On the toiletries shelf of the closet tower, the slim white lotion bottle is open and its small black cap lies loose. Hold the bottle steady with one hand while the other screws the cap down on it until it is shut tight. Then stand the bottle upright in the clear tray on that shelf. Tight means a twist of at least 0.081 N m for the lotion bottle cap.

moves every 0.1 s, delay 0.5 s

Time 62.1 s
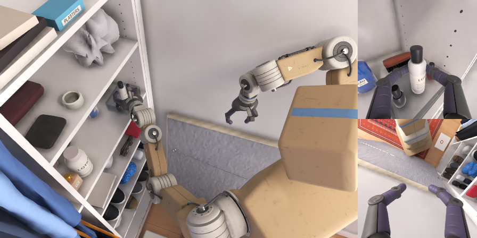C554 R563697394502600503400502494048t500468646i500532646e615615394 L439700436448526581584499554030t500523646i500477646e488710328

Lt500498499i500503499
Lt500502500i500498500
Lt500503500i500497500
Lt500508500i500493500
Lt500514500i500487500
Lt500510500i500491500
Lt500504500
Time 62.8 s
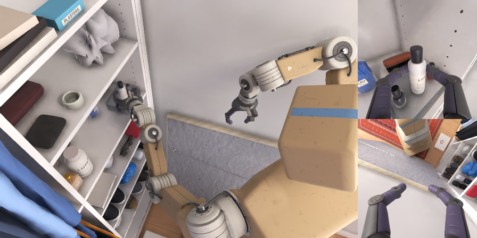C554 R563697394502600503400502494048t500468646i500532646e615615394 L439700436448526581584499554033t500525646i500475646e488710328

hold
hold
L504498497
L507496491
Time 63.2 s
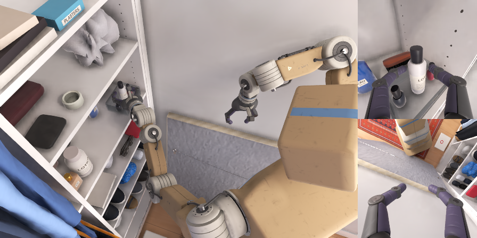C554 R562697394502600503400502494048t500468646i500532646e615615394 L439700436448526581584499554056t500537646i500465647e488710328

L512494483
L517490474499500499500
L522488469497500498500
L523488468494500496500
L523489469492500495500
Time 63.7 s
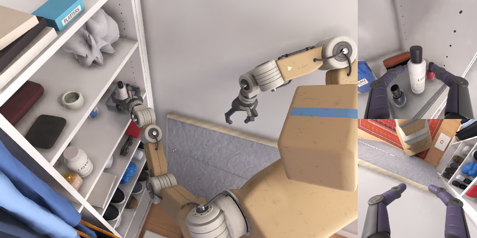C554 R562697394502600503400502494048t500468646i500532646e615615394 L440700435448526582584499554057t500537646i500464647e488711327

L520490473492500495500
L517491477492500496500
L514492482494500497500
L510494487496500498500
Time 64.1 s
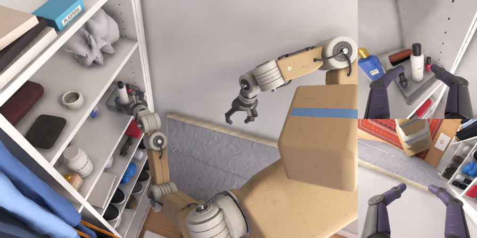C554 R563697393502600503400502494048t500468646i500532646e615615394 L448695422449532580584499554057t500537646i500464647e489716321

L506497493
L503498497499500499500
hold
hold
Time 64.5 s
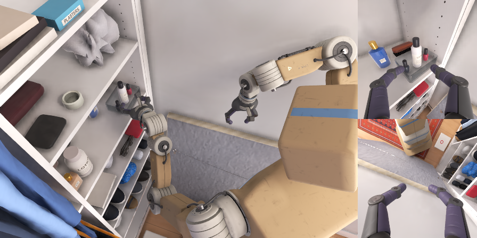C554 R563697394502600503400502494048t500468646i500532646e615615394 L454693413451541577584500554057t500537646i500464647e488715320

hold
Re497510507
Re495517512
Re494520513
